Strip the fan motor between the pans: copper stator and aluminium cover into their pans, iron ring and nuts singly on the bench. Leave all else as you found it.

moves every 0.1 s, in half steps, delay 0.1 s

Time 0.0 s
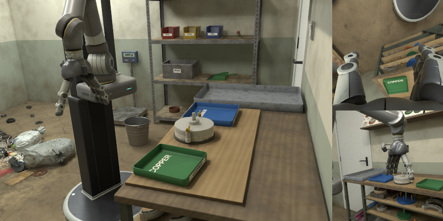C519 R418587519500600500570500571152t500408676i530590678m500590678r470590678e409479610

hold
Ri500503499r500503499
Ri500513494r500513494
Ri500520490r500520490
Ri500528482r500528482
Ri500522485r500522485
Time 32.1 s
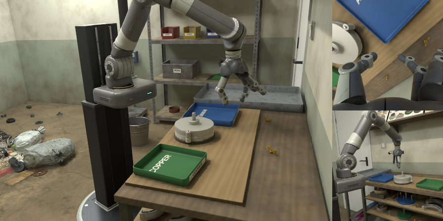C519 R564598545505600501594495534056t500459676i530624658m500538678r470624657e480488584

R402500464
R402500464
R403500463498500504500
R403500463
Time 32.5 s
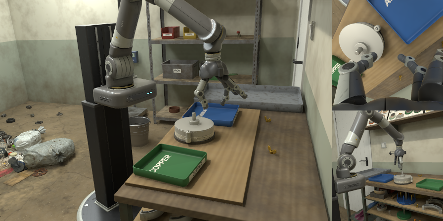C519 R541598537503600501594497534056t500459676i530624658m500538678r470625657e468482586

R414500468
R430498475
R455500484
hold
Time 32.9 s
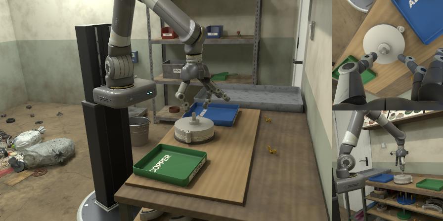C519 R526598531503600501594497534056t500459676i530624658m500538678r470625657e461479589

R498500499
hold
hold
R500520500
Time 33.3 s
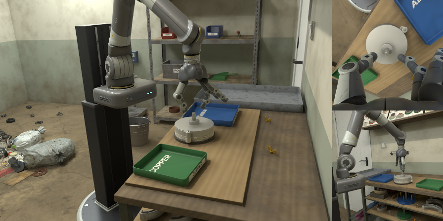C519 R526599531502600500594498534056t500459676i530624658m500538678r470625657e461479589

R501540498
R501548498
R500546500
R499536502
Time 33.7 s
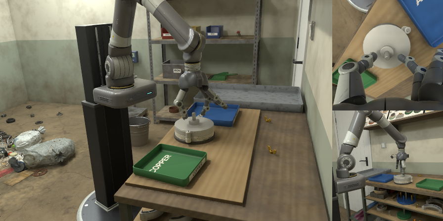C519 R526608531502600501594498534056t500459676i530624658m500538678r470625657e464482585

R500524500
R498512499
hold
hold
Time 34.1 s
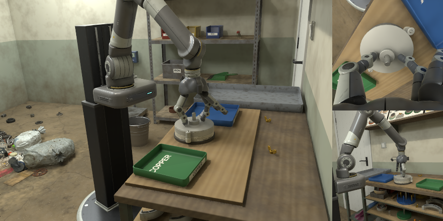C519 R526611531502600501594498534056t500459676i530624658m500538678r470625657e465483583

Rt500504500m500495500
Rt500512500m500488500
Rt500512500m500488500
Rt500504499m500495499
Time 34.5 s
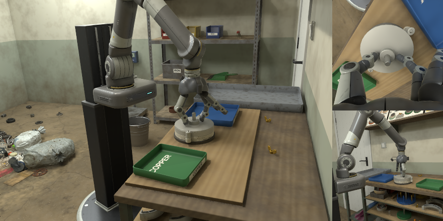C519 R526611531502600501594498534040t500467676i530624658m500530678r470625657e465482583

Rt500513496i500498502m500481493r500497502
Rt500523492i500495504m500465485r500494505
Rt500529489i500491507m500457480r500492507
Rt500530488i500491507m500457479r500492506
R500496500t500530488i500492506r500492506
